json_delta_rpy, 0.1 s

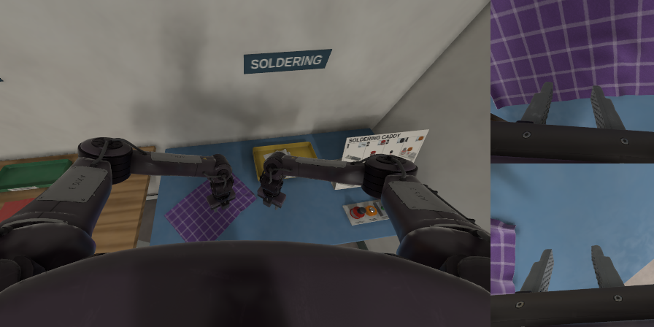R 374 -120 104, -6 -12 -99, -54 -83 13, 46. L 362 111 104, -7 12 -99, 51 -85 -14, 46. Base. Head 0 57. Camera 126 0 844, 54 0 -84, 0 -100 0

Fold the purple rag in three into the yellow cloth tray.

{"right": {"position": {"x": -0.7, "y": 6.2, "z": 0.3}, "rotation": {"roll": 0.2, "pitch": -0.2, "yaw": -4.0}}, "left": {"position": {"x": 7.1, "y": 4.1, "z": 0.3}, "rotation": {"roll": -0.4, "pitch": -0.2, "yaw": 0.4}}}
